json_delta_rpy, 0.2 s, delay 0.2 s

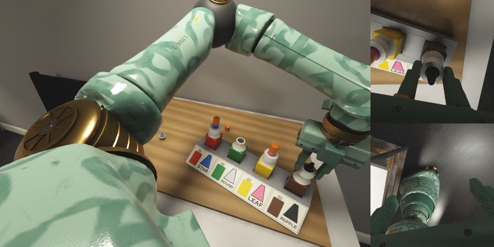R 366 -319 267, 0 1 -100, -22 -98 -1, 110. L 485 156 133, 0 1 -100, 51 -86 0, 34. Base. Head 63 42. Camera 113 75 496, 33 66 -67, 89 -45 0

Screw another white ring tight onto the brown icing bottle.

{"left": {"position": {"x": -0.4, "y": 0.5, "z": -0.4}, "rotation": {"roll": 0.2, "pitch": 0.5, "yaw": -23.4}, "grip": 0.23}}
